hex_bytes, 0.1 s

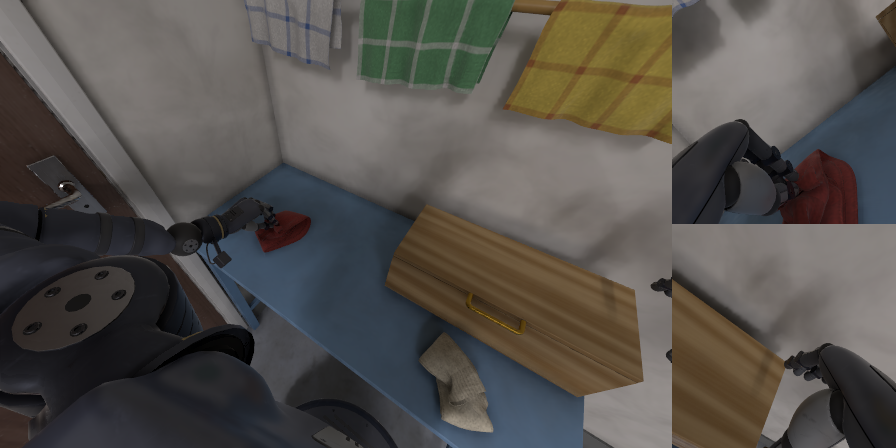R 470 353 140, 0 100 0, 57 0 82, 96, tips 15 -12 123, 21 106 124, 4 106 125, -13 107 122, -28 104 102. L -179 523 477, 41 80 43, -55 60 -58, 0, tips 15 -39 125, 21 -52 126, 4 -50 126, -13 -47 122, -28 -49 109. Base. Head 35 48. Camera 586, 0 74 67, 100 0 0

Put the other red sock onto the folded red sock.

8008008008008008000008008008008008008008008008008008008008008008008068117FA7B17EF80DFFF800800800800800800800800800800800800800800800800800800800800
